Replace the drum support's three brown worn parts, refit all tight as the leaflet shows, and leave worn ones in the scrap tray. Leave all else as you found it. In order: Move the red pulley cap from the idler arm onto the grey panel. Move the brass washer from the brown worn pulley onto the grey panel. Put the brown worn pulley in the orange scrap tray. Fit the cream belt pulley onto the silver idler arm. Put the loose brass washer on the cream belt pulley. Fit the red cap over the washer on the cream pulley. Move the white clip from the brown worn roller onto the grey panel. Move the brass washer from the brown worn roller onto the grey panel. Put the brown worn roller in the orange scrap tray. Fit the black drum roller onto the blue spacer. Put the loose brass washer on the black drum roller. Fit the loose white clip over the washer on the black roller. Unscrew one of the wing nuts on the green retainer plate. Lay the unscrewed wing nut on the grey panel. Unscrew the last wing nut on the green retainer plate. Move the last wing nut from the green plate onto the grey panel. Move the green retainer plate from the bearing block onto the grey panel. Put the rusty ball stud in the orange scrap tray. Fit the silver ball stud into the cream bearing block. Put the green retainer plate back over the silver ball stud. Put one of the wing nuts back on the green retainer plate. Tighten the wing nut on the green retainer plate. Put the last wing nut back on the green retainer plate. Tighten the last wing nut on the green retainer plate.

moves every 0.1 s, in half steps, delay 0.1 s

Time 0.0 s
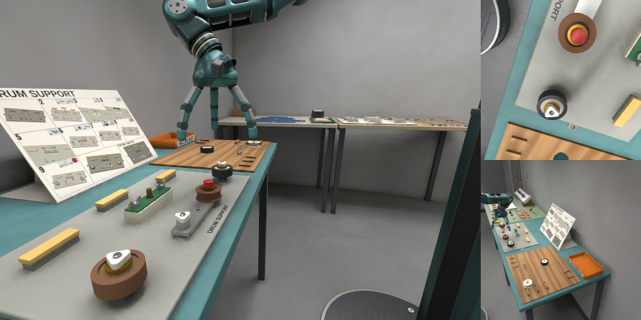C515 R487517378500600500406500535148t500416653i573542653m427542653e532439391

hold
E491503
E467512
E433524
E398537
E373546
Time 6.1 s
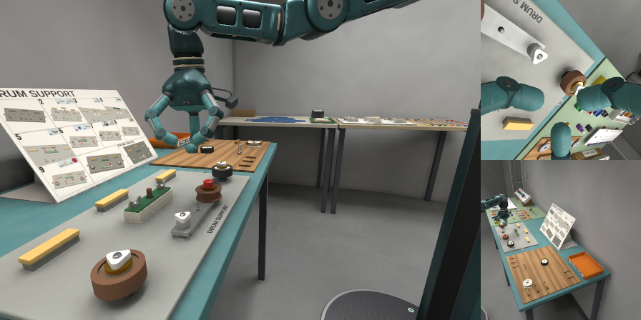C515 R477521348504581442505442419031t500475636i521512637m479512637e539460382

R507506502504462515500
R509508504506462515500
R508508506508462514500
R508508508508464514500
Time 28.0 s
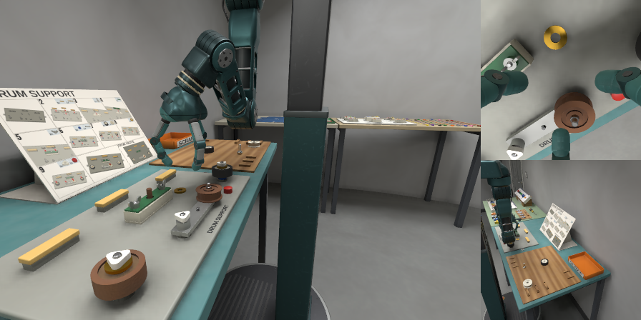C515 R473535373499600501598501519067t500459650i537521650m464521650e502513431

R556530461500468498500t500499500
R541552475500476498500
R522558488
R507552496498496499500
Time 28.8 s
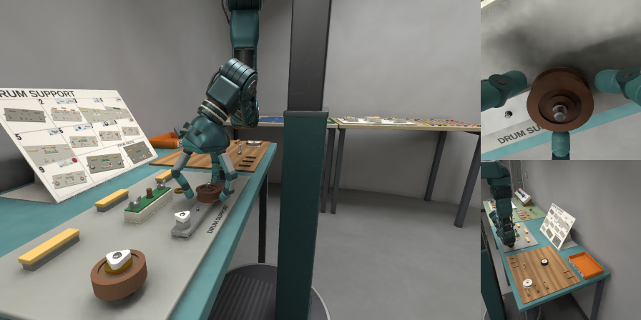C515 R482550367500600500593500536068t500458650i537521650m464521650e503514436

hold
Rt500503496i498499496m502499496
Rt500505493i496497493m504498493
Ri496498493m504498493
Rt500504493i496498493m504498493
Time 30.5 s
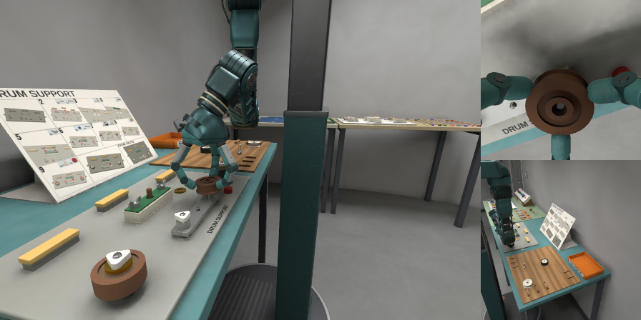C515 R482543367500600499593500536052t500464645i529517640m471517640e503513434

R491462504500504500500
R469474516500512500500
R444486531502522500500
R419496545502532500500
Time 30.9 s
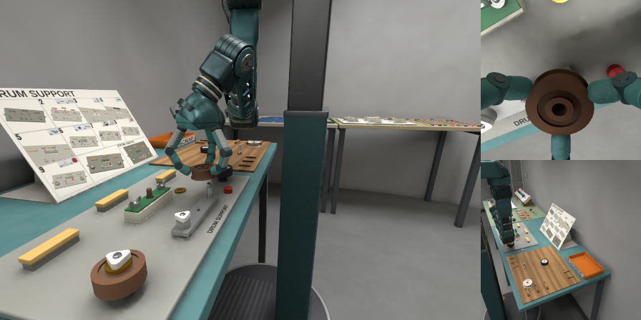C515 R477537370500600500596500529052t500464645i529517640m471517640e502513432

R404500553500538502500
R402502560500540502500
R406502567500540502500
R410502575500542502500
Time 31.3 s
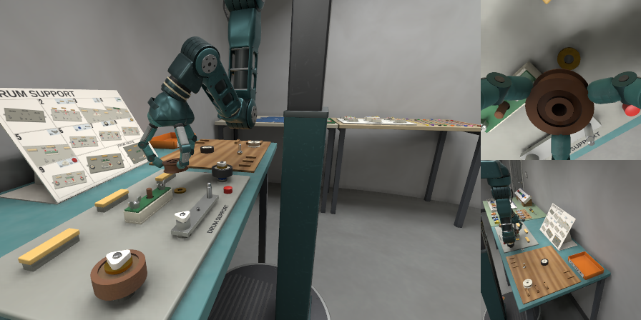C515 R457537382500600500600500501052t500464645i529517640m471517640e500513434

R415504581500542502500
R423504588500542500500
R431504594500540500500
R439502600502540501500
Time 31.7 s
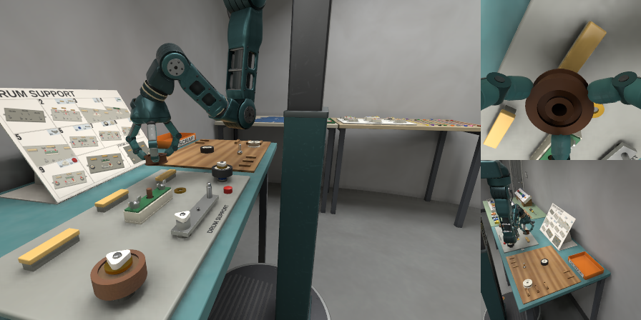C515 R441538400501600499596499472052t500465645i529517640m471517640e498513436

R446504604502542501500
R455504606502542501500
R462504611502542501500
R471502613502540501500
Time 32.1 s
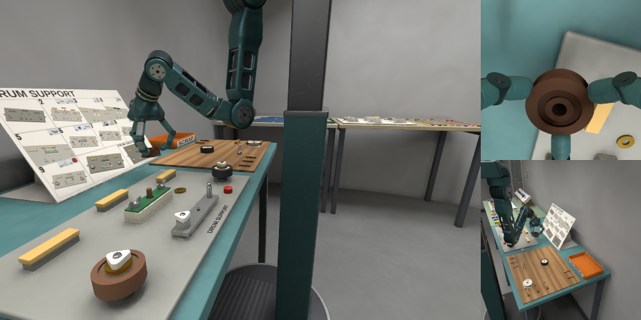C515 R431539422501600499584499446052t500465645i529517640m471517640e497513438

R480502616500540502500
R495502617500542502500
R507504616502542501500
R517504615502540500500
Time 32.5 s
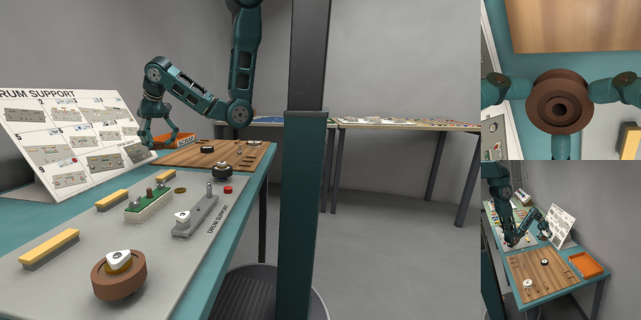C515 R429539446500600499564499424052t500465645i529517640m471517640e498514440

R523504614502540500500
R523502614502542500500
R521504614502542500500
R513504616502540500500
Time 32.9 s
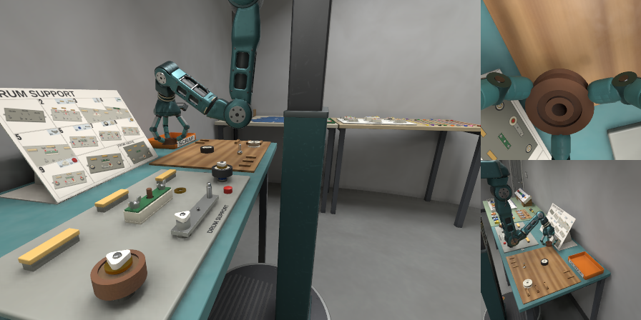C515 R434540469500600498540499408052t500465645i529517640m471517640e498514442

R501504617504540499500
R479502613504542499500
R462502609502542500500
R448502604502542500500
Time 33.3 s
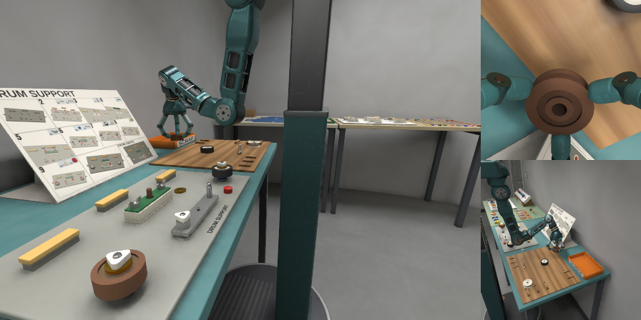C515 R430541495500600499508499400052t500465645i529517640m471517640e486512449

R441502602502540500500
R439502600502540501500
R439502600502540501500
R440502598502540500500
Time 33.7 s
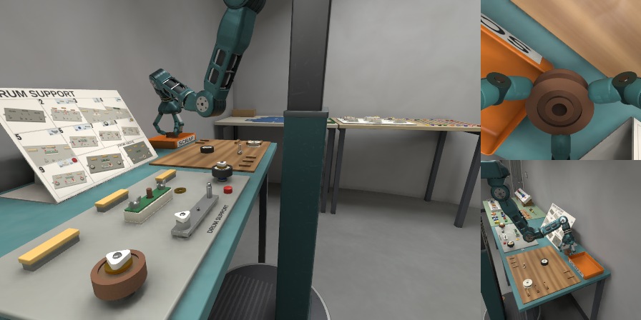C515 R419541513500600499483499402052t500465645i529517640m471517640e469504463

R443502593502538500500
R455500573502530501500
R468500552502522501500
R482500527
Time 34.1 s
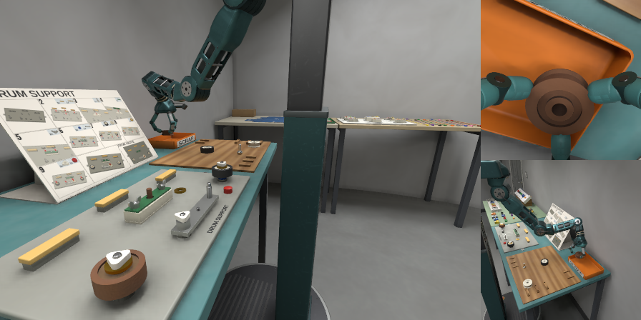C515 R409542529500600499461500408052t500465645i529517640m471517640e456491475

hold
Rt500506498m507496498
hold
hold
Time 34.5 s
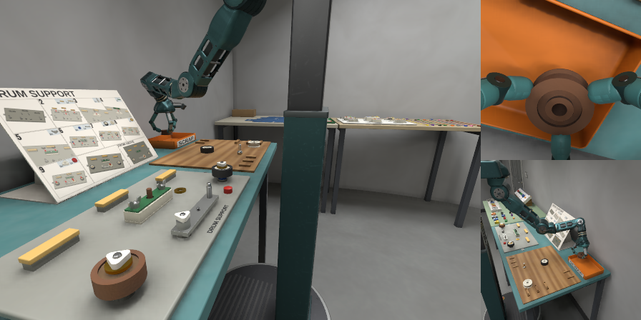C515 R409542530500600500460500408052t500465645i529517640m471517640e455490476

hold
R502514500505500497500
R504526499509500494500
R503536497507500494500
R500538500
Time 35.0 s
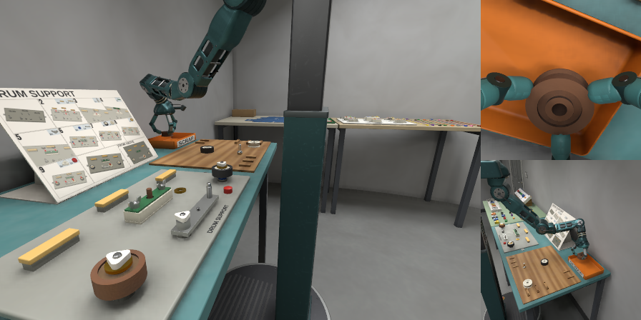C515 R409545530503600504460505408052t500465645i529517640m471517640e455490474

R500540500
R500538500
R500530500
R500520500
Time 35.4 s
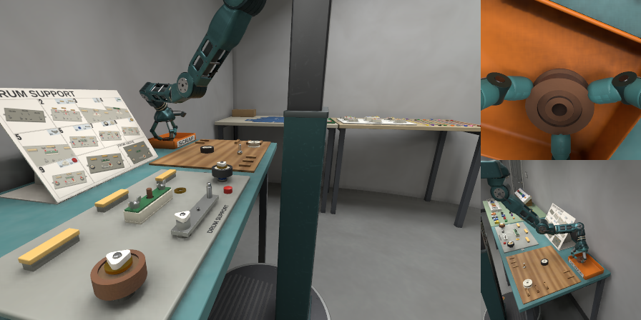C515 R409554530504600504460505408052t500465645i529517640m471517640e455490474

R500508500
hold
R500500500
hold
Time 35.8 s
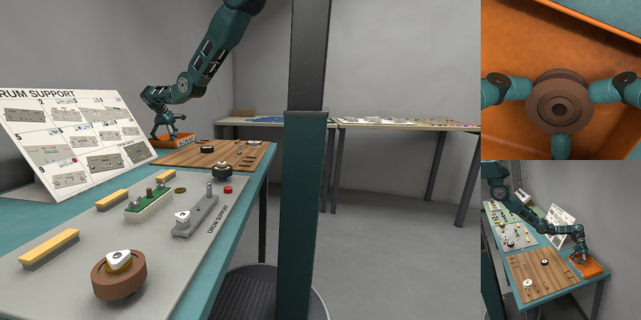C515 R409555530503600504460505408052t500465645i529517640m471517640e455490475

Rt500506497i495497499m505497498
R500502500t500502500i498499500m502499500
Rt500499501i500500501m500500501
Rt500498502i501501502m499501502
R500500500t500498503i502501503m498501503
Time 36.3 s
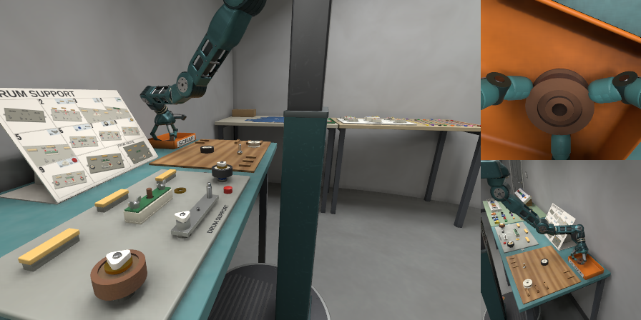C515 R409555530503600504460505408054t500463645i530517641m470517641e454490475

R500484500t500498503i502501504m498501504
R502462500t500495505i504503507m496502507
R516438498t500496503i504502506m496502506
R536430495i503502504m497502504
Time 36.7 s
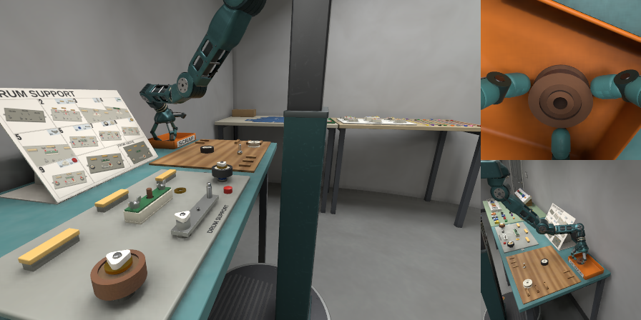C515 R409550530503600504460505408063t500459650i534520647m466520647e456491474

R568450491t500499499
R600482487498498500500t500500499
R618502487
R620504486498496500500
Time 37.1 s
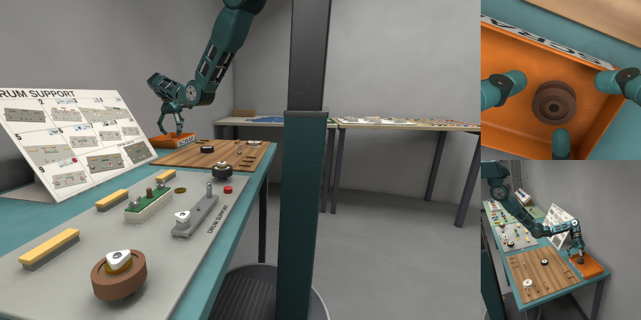C515 R425542528502600504461505408067t500458650i536521650m464521650e470502469

R618504487498496500500
R616506487
R614506488498498499500
R614506488498498499500
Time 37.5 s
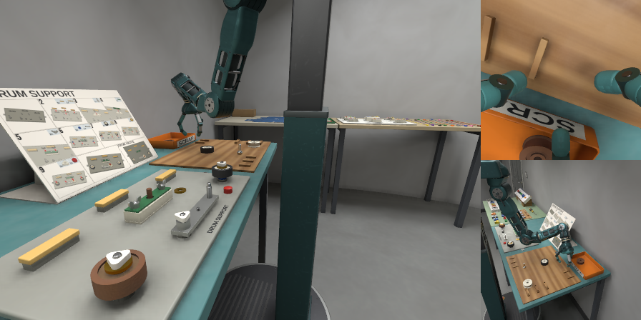C515 R449543525501600503463503407067t500458650i536521650m464521650e486510461

R616506487498498500500
R618506485498498500500
R618504485498496500500
R616504487
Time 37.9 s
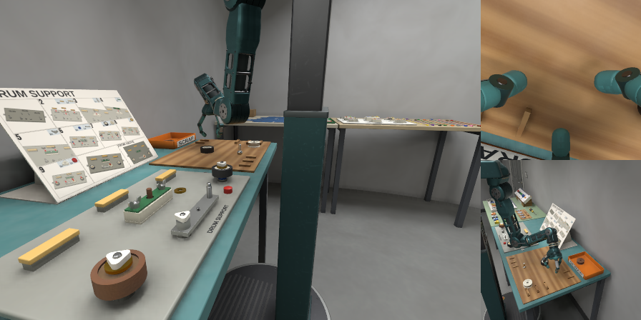C515 R474544522501600501465502406067t500458650i536521650m464521650e498513451

R616506487500498500500
R614506488500498500500
R612506486498496499500
R606506488
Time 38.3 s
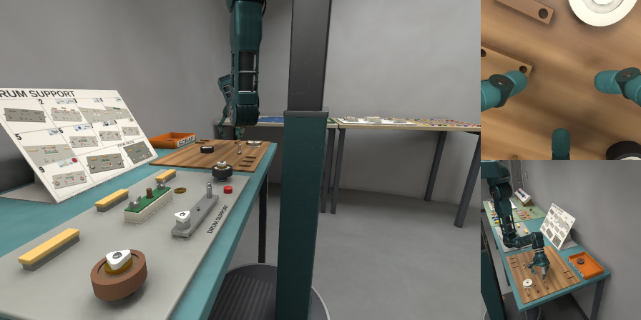C515 R498545520500600501467501406067t500458650i536521650m464521650e503514442

R586506491500498500500
R562506493
R532502496
R510500499500500498500
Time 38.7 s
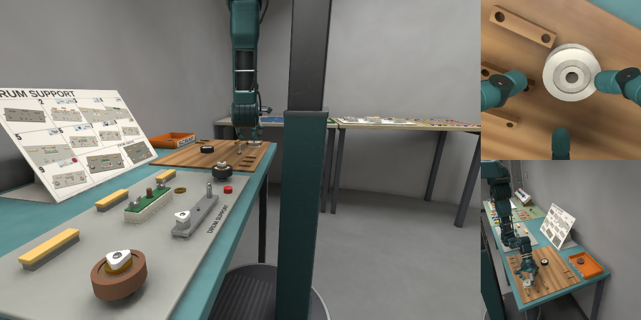C515 R514546518499600500468500405067t500458650i536521650m464521650e503514440

R500500500
hold
B499500500
B491500500
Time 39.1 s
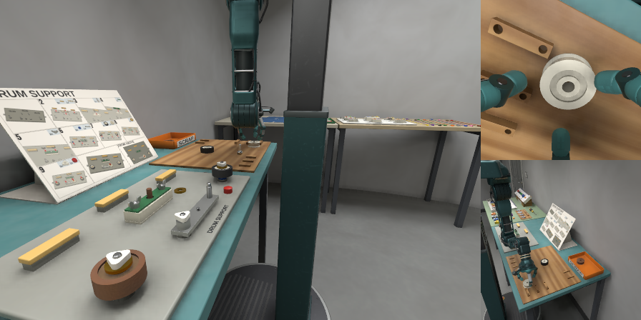C515 R514547518500600500468500405067t500458650i536521650m464521650e504514440

B476500500
B460500500
B449500500
B447500500
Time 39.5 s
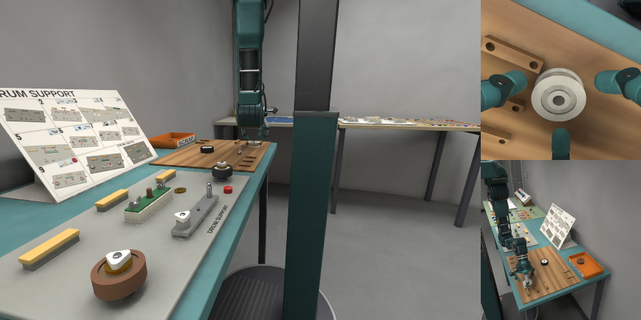C515 R524547514501600500468500405067t500458650i536521650m464521650e517514435

B452500500
B464500500
B481500500
hold
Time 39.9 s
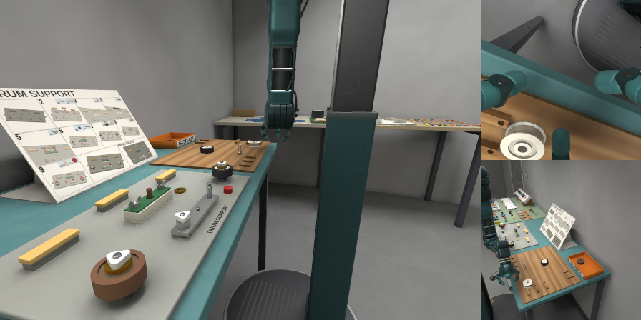C515 R543546507499600500468500405067t500458650i536521650m464521650e531514430

hold
hold
hold
hold
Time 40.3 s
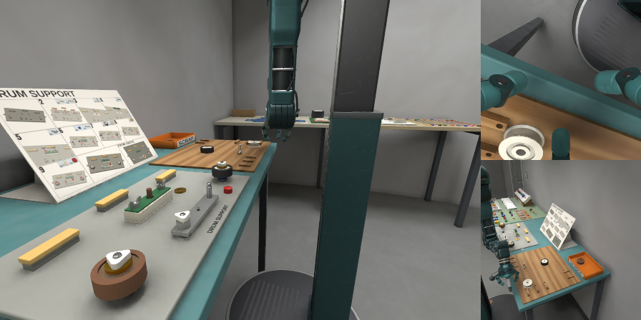C515 R541547508500600500468500405067t500458650i536521650m464521650e531514430

hold
hold
hold
R484498504
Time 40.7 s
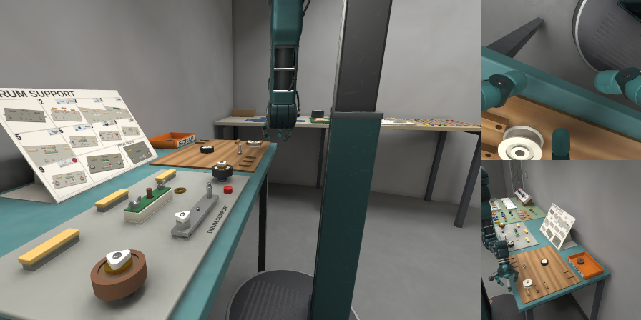C515 R542547508500600500468500405067t500458650i536521650m464521650e531514430

R468496510500498500500
R443496519500490500500
R423496524500482500500
R412498526500480500500
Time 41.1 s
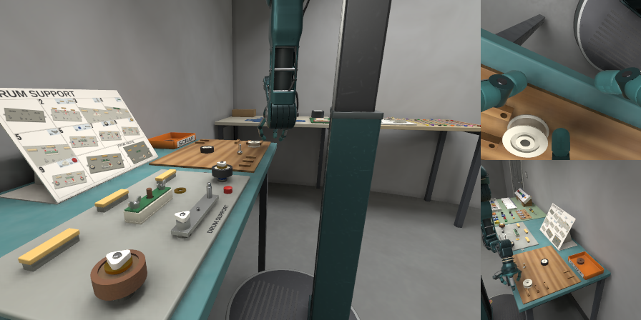C515 R533546510500600500472500404067t500458650i536521650m464521650e531514433

R412502526500482500500
R429504522500486500500
R450504515500490502500
R475502508
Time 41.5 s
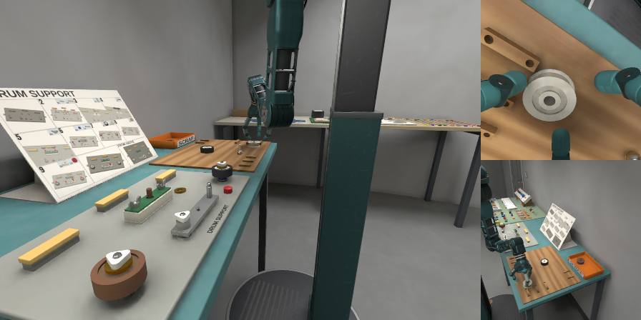C515 R517546515501600500484500401067t500458650i536521650m464521650e529513439

hold
hold
hold
R502506500
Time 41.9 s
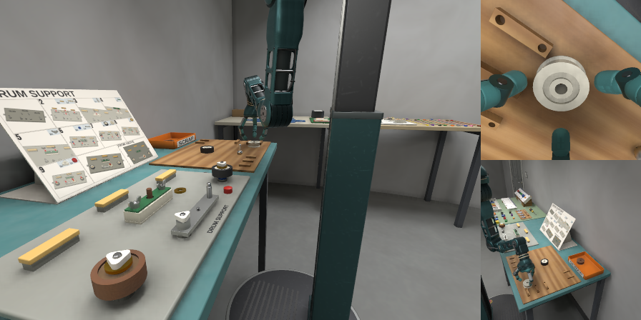C515 R515546516500600500485500401067t500458650i536521650m464521650e529513439

R504514499
R503528497
R502536500
R500534500
